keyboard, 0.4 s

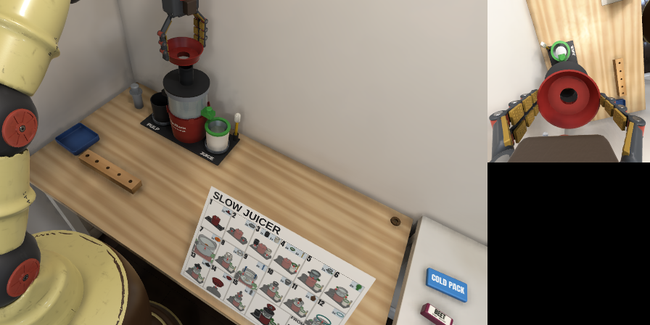R -135 541 861, -1 100 -1, -67 -1 -74, 120. Base. Camera 904, 7 78 63, 100 -9 0

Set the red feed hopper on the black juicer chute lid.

> d1 f3 w2 x10
